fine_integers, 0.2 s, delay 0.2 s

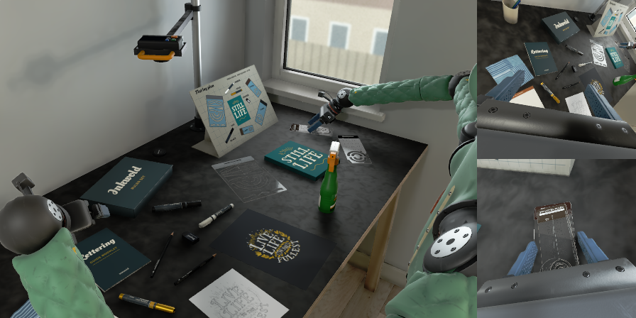R 746 -859 18, 65 23 -73, 33 -94 0, 74. L 772 466 346, 41 -67 -62, -68 -68 28, 110. Base. Camera 174 901 882, 41 -76 -50, -88 -48 1
74648,-85914,1775,-27655,-4710,-11035,7375,77185,46555,34614,22866,-7778,9050,11000,0,0,0

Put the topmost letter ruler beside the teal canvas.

74695,-85924,1534,-27683,-4742,-11031,5884,77267,46524,34572,22872,-7773,9031,11000,0,1,0
